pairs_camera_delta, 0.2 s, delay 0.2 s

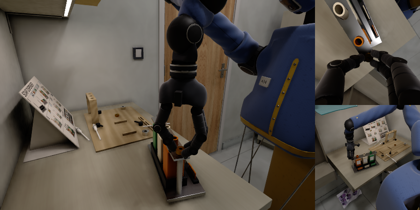R 57 105 433, 0 95 31, 95 10 -31, 14, tips 0 -19 176, 15 18 177, -15 18 178. Base. Camera 401, 0 -95 -31

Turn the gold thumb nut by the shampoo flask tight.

position x=+2 y=+0 z=+2 rotation rx=+0.1 ry=+43.6 rz=+14.1 grip=-14 thumb thumb_x=+0 thumb_y=+8 thumb_z=-3 index index_x=+0 index_y=-4 index_z=-2 middle middle_x=+0 middle_y=-5 middle_z=-2 | base forward=+0 left=+0 turn_left=+0.0
